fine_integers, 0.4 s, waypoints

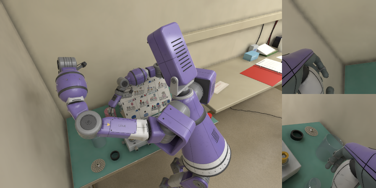R 499 61 140, 0 0 -100, 16 99 0, 48, tips 15 16 125, 24 78 126, 6 79 125, -10 40 66. L 599 263 423, 0 0 -100, -100 0 0, 12, tips 17 -28 106, 17 -66 108, 6 -43 74, -10 -41 66. Base. Camera -140 592 910, 48 -63 -61, -82 -57 -7
49896,6093,13958,-2500,-31266,-65,4814,1513,1550,12455,2396,7845,12552,624,7884,12508,-995,4005,6615,59896,26272,42288,-22149,22251,-57,1228,1737,-2755,10609,1722,-6645,10824,637,-4320,7415,-1004,-4053,6564,0,0,0

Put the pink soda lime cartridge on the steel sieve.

54629,5054,14379,-10092,-29676,25,4790,1525,1522,12457,2349,7754,12504,626,7830,12461,-995,4011,6671,59914,26274,42294,-22150,22249,-57,1231,1707,-2700,10650,1768,-6584,10815,636,-4328,7433,-1002,-4041,6510,-4,3,0
